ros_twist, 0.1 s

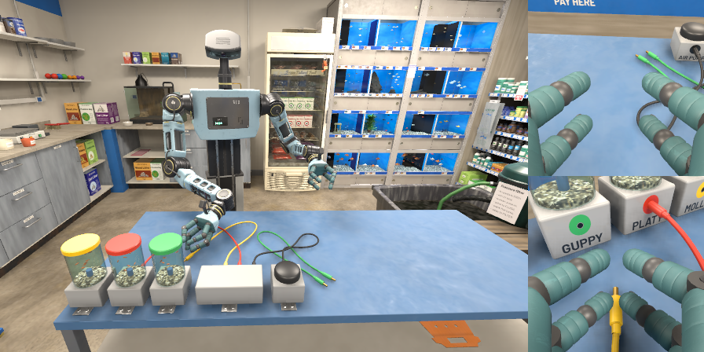R 565 -221 913, 68 -66 -32, -70 -71 0, 8, tips 19 -12 130, 19 13 129, -19 10 129, -19 -10 129. L 497 309 1043, 93 -20 -32, -21 -98 0, 36, tips 19 26 131, 19 -26 131, -19 -26 131, -19 26 131. Base. Camera 1280 -194 1411, -89 29 -35, 30 95 1

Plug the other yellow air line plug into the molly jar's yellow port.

right_twist: {linear: {x: -0.004, y: -0.008, z: -0.056}, angular: {x: 0.00, y: 0.00, z: 0.00}}
right_gripper: {position: 0.014}
right_thumb: {thumb_x: 0.000, thumb_y: 0.000, thumb_z: 0.000}
right_index: {index_x: 0.000, index_y: 0.000, index_z: 0.000}
right_middle: {middle_x: 0.000, middle_y: 0.000, middle_z: 0.000}
right_ring: {ring_x: 0.000, ring_y: 0.000, ring_z: 0.000}
left_twist: {linear: {x: 0.000, y: 0.000, z: 0.000}, angular: {x: 0.00, y: 0.00, z: 0.00}}
left_gripper: {position: 0.036}
left_thumb: {thumb_x: 0.000, thumb_y: 0.000, thumb_z: 0.000}
left_index: {index_x: 0.000, index_y: 0.000, index_z: 0.000}
left_middle: {middle_x: 0.000, middle_y: 0.000, middle_z: 0.000}
left_ring: {ring_x: 0.000, ring_y: 0.000, ring_z: 0.000}
cmd_vel: {linear: {x: 0.000, y: 0.000}, angular: {z: 0.00}}
